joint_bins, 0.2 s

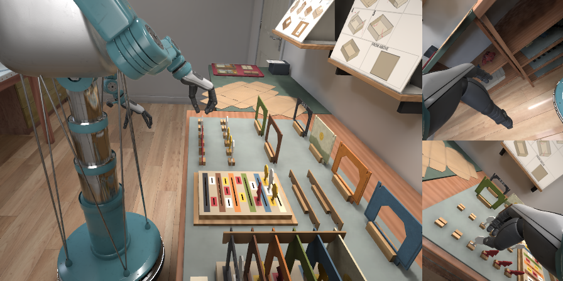R joints 36 23 -84 100 -3 -83 92, 385 -72 959, 6 -1 -100, 98 -16 6, 15, tips 15 32 125, 21 61 126, 4 62 125. L joints 15 36 -116 60 -49 -49 153, 144 310 717, -1 0 -100, -100 0 1, 96, tips 15 12 123, 21 -106 124, 4 -106 125. Torso joints 537. Base. Camera 211 -911 1317, 21 85 -49, 98 -21 5

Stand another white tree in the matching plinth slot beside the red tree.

126 125 127 120 125 134 130 40 128 128 128 128 128 128 128 128 128 128 128 128 128 128 128 128 255 128 128 128 128 128 128 128 128 128 128 128 128 128
